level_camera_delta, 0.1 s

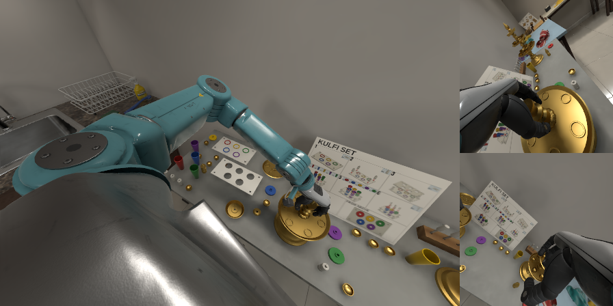R 516 283 -83, 0 100 0, 59 0 81, 34, tips 15 13 110, 15 81 111, 6 43 75. L 263 514 216, -1 100 0, -98 -1 21, 39, tips 15 -20 125, 24 -74 126, 7 -74 125. Base. Head 48 47. Camera 696, 0 73 68, 100 0 0

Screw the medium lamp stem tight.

R500500500500500500499t500500499i500501500m500500500 L502499502501452500499t500500500i500500500m500500500 B500500500
